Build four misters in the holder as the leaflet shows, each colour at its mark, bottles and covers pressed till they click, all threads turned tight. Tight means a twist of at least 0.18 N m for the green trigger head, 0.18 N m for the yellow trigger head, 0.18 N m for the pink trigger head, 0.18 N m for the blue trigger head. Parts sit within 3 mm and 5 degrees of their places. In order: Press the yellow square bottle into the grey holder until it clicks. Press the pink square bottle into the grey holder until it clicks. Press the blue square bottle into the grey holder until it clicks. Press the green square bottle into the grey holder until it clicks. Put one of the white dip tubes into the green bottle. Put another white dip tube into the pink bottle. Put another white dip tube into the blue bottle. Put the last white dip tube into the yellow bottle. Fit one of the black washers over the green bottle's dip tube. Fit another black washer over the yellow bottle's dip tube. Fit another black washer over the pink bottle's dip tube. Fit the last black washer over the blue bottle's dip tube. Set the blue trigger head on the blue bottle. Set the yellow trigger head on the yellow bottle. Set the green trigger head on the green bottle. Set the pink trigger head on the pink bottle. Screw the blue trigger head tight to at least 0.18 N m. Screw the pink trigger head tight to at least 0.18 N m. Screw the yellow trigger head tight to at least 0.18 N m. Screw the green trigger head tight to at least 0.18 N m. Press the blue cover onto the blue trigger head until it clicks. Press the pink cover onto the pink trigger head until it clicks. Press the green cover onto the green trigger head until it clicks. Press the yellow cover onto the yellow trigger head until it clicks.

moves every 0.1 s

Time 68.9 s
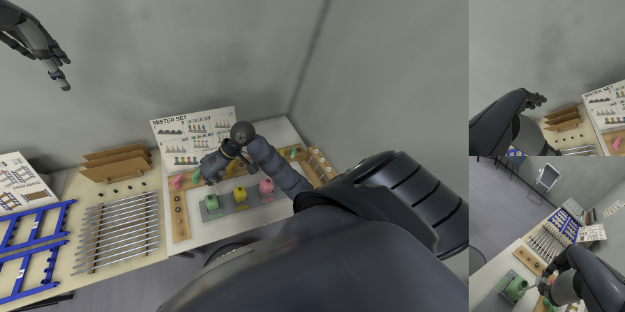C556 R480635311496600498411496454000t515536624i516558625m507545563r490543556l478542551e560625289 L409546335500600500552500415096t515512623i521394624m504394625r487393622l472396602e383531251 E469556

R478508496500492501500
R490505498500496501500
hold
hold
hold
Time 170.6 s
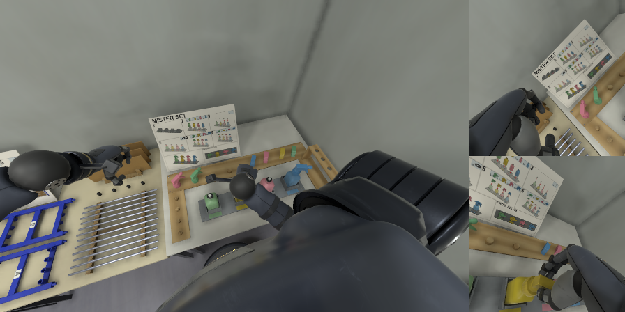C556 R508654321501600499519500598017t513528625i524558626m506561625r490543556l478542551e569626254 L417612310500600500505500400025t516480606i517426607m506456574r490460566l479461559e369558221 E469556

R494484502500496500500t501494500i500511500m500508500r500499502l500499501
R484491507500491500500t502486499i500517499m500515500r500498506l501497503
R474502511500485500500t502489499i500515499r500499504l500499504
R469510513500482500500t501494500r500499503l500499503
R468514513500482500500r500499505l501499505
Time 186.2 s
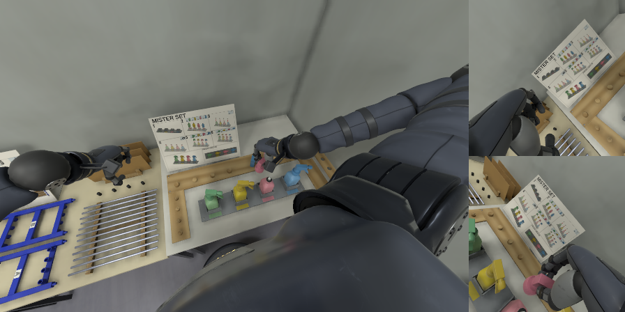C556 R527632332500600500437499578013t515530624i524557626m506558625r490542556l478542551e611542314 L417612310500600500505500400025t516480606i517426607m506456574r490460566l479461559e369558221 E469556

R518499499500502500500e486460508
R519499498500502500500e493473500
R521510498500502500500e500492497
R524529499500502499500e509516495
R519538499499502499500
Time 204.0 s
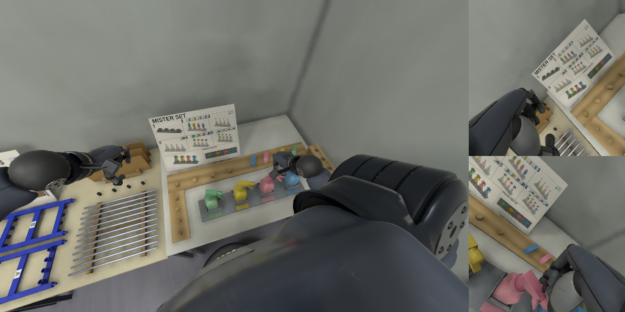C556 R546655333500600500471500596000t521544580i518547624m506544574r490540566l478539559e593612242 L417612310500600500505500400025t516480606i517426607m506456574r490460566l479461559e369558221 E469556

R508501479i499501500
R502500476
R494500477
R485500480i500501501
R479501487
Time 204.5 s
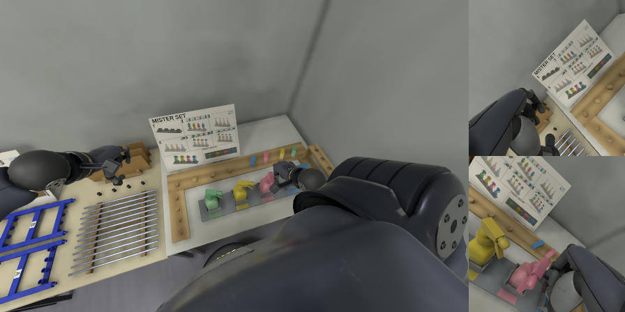C556 R543655322500600500471500596000t521544580i517547624m506544574r490540566l478539559e591608230 L416612311500600500505500400025t516480606i517426607m506456574r490460566l479461559e369558221 E469556

R476501495e490509503
R476501504e494512514
R479501512i499502501e492515520
R485500519
R492500523i499501501
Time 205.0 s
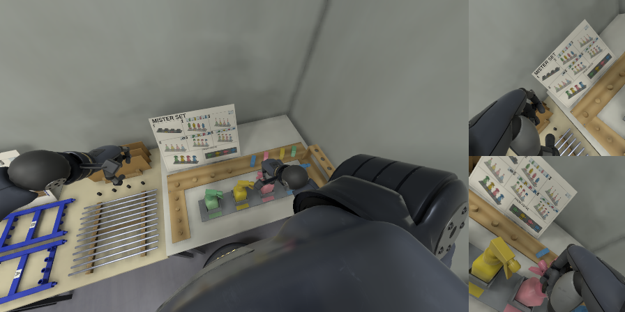C556 R533655327500600500471500596000t521544580i517548625m506544574r490540566l478539559e586615237 L417612311500600500505500400025t516480606i517426607m506456574r490460566l479461559e369558221 E469556

R500501524
R509501523
R517500518
R522500511
R525500503
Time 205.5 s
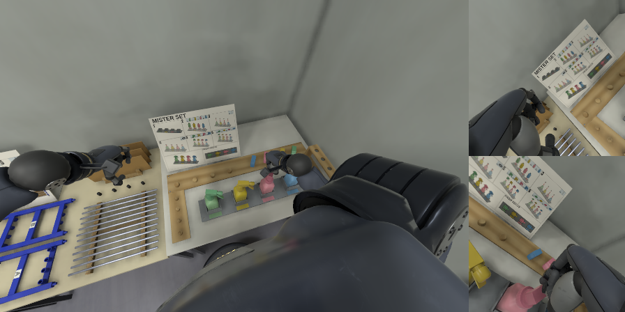C556 R540655336500600500471500596000t521544580i517547624m506544574r490540566l478539559e589616246 L417612310500600500505500400025t516480606i517426607m506456574r490460566l479461559e370558221 E469556

R524501494
R520501486i499502501
R514500480
R506500476
R498501476
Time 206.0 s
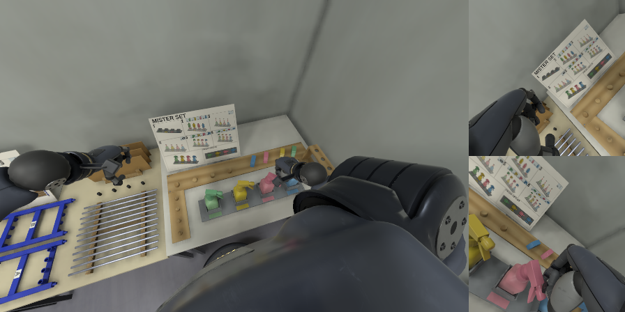C556 R548656327500600500471500596000t521544580i517551626m506544574r490540566l478539559e595608236 L416612310500600500505500400025t516480606i517426607m506456574r490460566l479461559e369558221 E469556

R489501479i500499500
R482500483
R477501490
R475501499i500496499e486513505
R477500508e490515516
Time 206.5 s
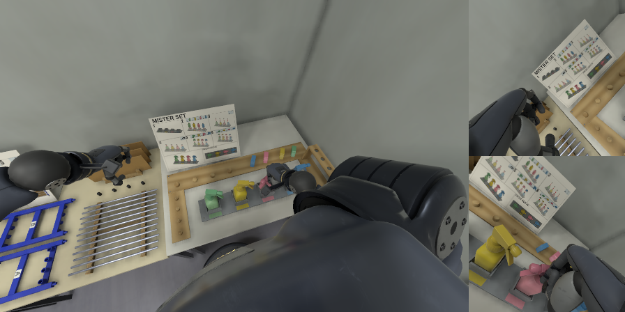C555 R537656322500600500471500596000t521544580i517548624m506544574r490540566l478539559e588611231 L417612311500600500505500400025t516480606i517426607m506456574r490460566l479461559e370558221 E469556

R481500516e491516522
R488501521
R496501524i500501500
R505501523
R513500521i500501500
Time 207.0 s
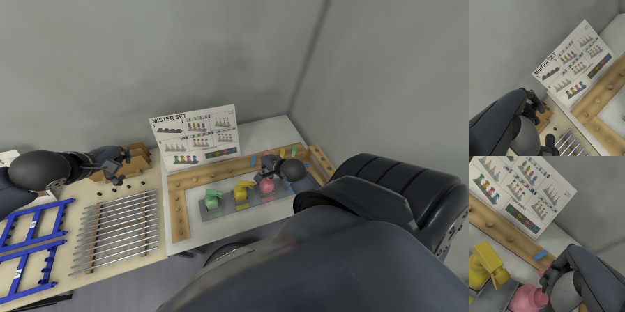C556 R535657333500600500471500596000t521544580i518545623m506544574r490540566l478539560e586617243 L417612310500600500505500400025t516480606i517426607m506456574r490460566l479461559e370558221 E469556

R519500515
R523500508
R523500500i499502501
R519501495i499502501
R514501491i499502501
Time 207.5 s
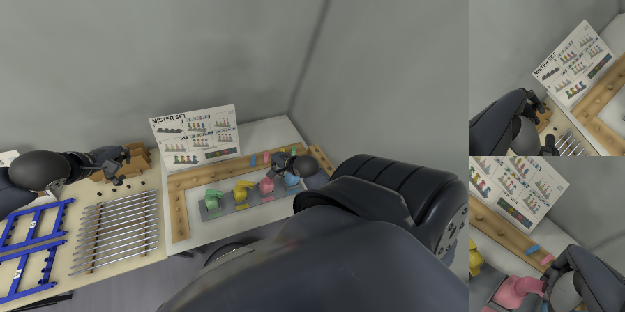C556 R545657335500600500471500596000t521544580i517550625m506544574r490540566l478539559e593613244 L417612310500600500505500400025t516480606i517426607m506456574r490460566l479461559e369558221 E469556

R510500488
R508500487i500499499
R506501488
R506502490i501494498
Ri501492498
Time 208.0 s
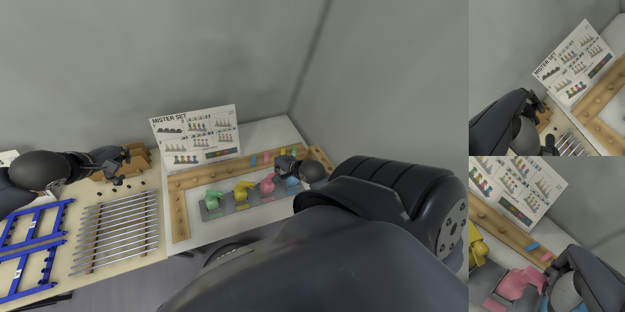C556 R547656331500600501471499596000t521544580i516559627m506544574r490540566l478539559e595609237 L417612310500600500505500400025t516480606i517426607m506456574r490460566l479461559e370558220 E469556

R504502493i501490497 L502499498
Ri502487497
Ri502485496
Ri502484495
Ri503481495
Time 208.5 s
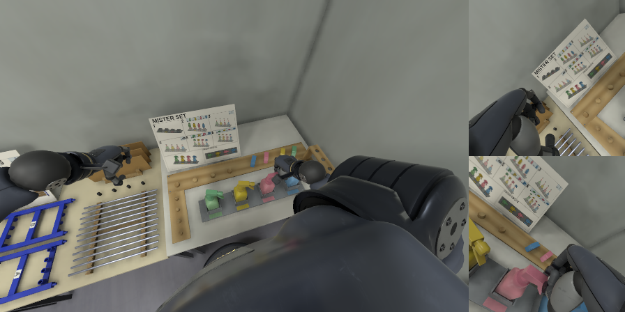C556 R547656331500600501471499596000t521544580i515561628m506544574r490540566l478539559e595609237 L417612310500600500505500400025t516480606i517426607m506456574r490460566l479461559e370558220 E469556

R502502499i503479494
R500502506i504478493
R498502511i504478493
R498501512i504480492
R497495508
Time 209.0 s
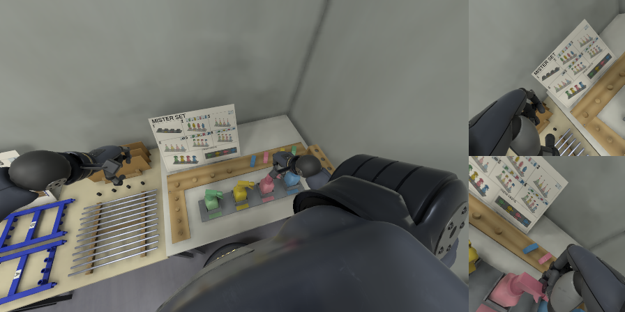C556 R546657336500600500471500596000t521544580i518541622m506544574r490540566l478539560e594612243 L417612310500600500505500400025t516480606i517426607m506456574r490460566l479461559e369558220 E469556

R496486503500499500500i501488494
R486481496500496500500i502492496
R471481490500492500500i501495497
R459486486500488500500i499503501
R455490485500486500500i499506503 L499500500
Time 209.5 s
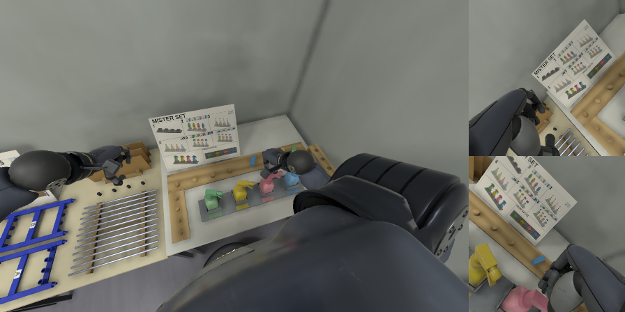C556 R532648333500600500458500591000t521544580i519539621m506544574r490540566l478539559e593614249 L417612311500600500505500400025t516480606i517426607m506456574r490460566l479461559e369558221 E469556

R455493485500486500500i498508504 L500500500
R456496485500486500500i499507503
R463499486500489501500
R475503490499492501500 L500500500
R486505495
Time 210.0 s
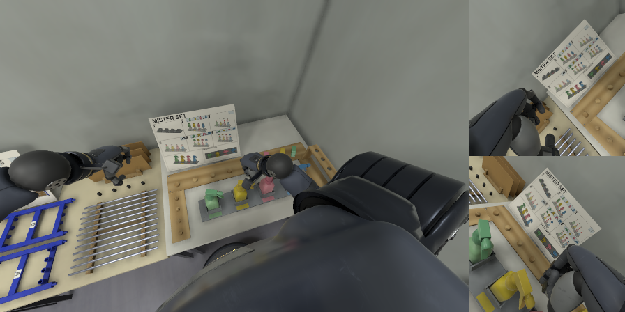C556 R514648326500600500441500581000t521544580i518547624m506544574r490540566l478539559e587619256 L417612311500600500505500400025t516480606i517426607m506456574r490460566l479461559e370558221 E469556

R495503499500498500500
R499501500
hold
hold
R500507500
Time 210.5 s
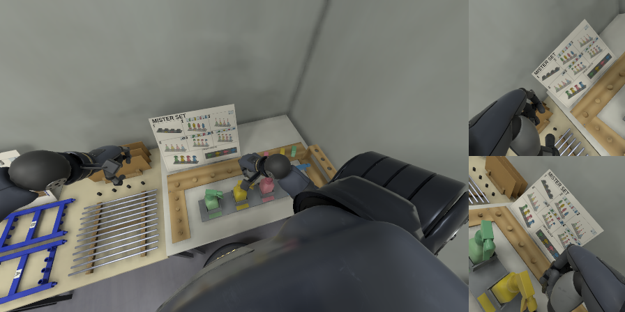C556 R513648326500600500440500580000t521544580i518547624m506544574r490540566l478539559e586619256 L417612311500600500505500400025t516480606i517426607m506456574r490460566l479461559e369558221 E469556

R500513500
R501515499
R502513498
R506508491500501501500
R509503482
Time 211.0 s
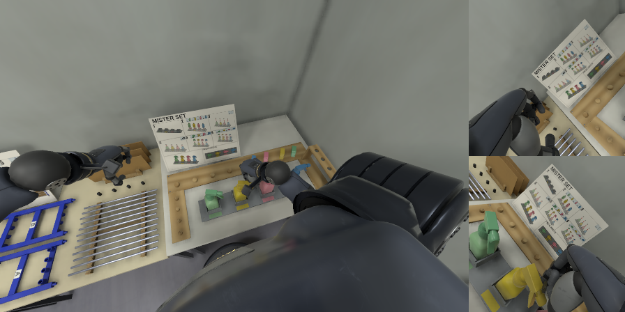C556 R515655323500600500441500581000t521544580i517548625m506544574r490540566l478539559e588618252 L417612310500600500505500400025t516480606i517426607m506456574r490460566l479461559e370558221 E469556

R506500477500500500500
R499500476
R490501478
R483501482
R478500490
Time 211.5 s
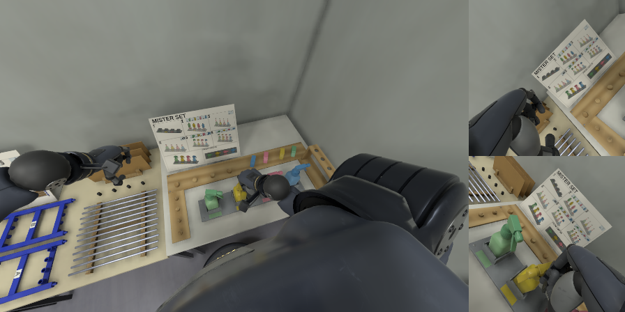C556 R510655312500600500441500580000t521544580i518547624m506544574r490540566l478539559e586616242 L417612311500600500505500400025t516480606i517426607m506456574r490460566l479461559e369558221 E469556

R476500498
R477500507
R480501515i499501500
R488501521
R495501524
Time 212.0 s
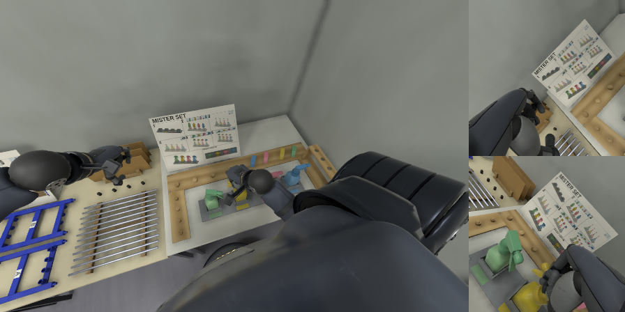C556 R501655319500600500440500580000t521544580i518545624m506544574r490540566l478539559e576623248 L417612311500600500505500400025t516480606i517426607m506456574r490460566l479461559e370558221 E469556

R505500524i499502501
R513500522
R519500515i499503501
R523500508i499504501
R525501499
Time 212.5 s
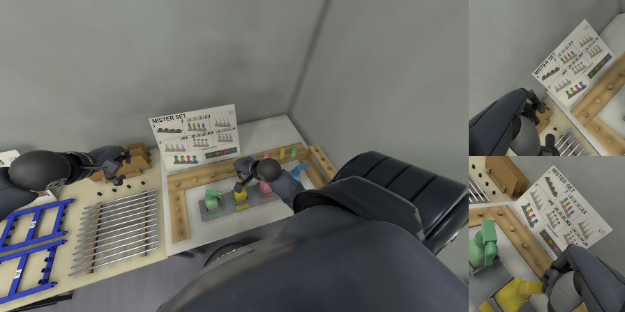C556 R509656327500600500441500580000t521544580i517549625m506544574r490540566l478539560e581622254 L417612310500600500505500400025t516480606i517426607m506456574r490460566l479461559e370558221 E469556

R523501491
R518501483i499502501
R511500478
R502500476
R494501476
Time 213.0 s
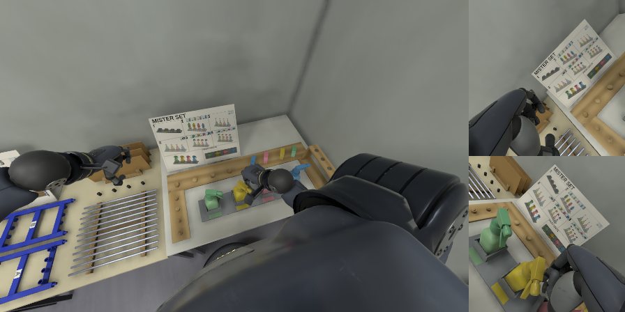C556 R515656317500600500441500580000t521544580i517552626m506544574r490540566l478539560e588616244 L417612310500600500505500400025t516480606i517426607m506456574r490460566l479461559e369558221 E469556

R486501480i499500500
R479500486i500499500
R476500494i500499500
R475501503i500497499e481513511
R478501512i500497499e484514520
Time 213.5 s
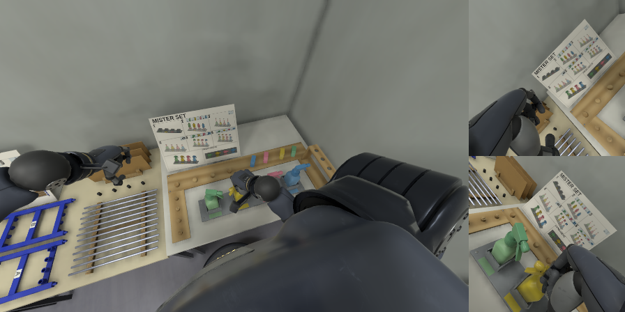C555 R504656313500600500440500580000t521544580i517547624m506544574r490540566l478539559e580620242 L417612311500600500505500400025t516480606i517426607m506456574r490460566l479461559e370558221 E469556

R484501519
R492501523
R500500524
R509500522i499502501
R516500519
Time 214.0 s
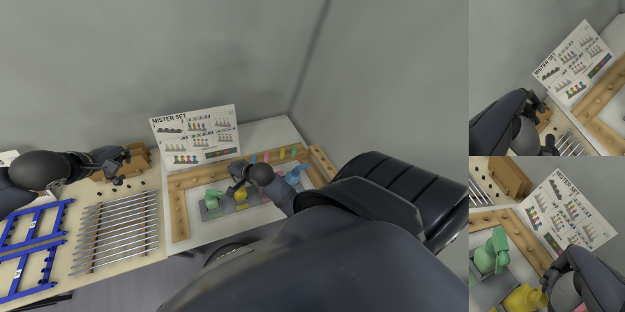C556 R503657325500600500440500580000t521544580i517546624m506544574r490540566l478539560e576624253 L417612311500600500505500400025t516480606i517426607m506456574r490460566l479461559e370558221 E469556

R522500512i499503501
R525501504
R521501497
R516500493
R512500489i500498499
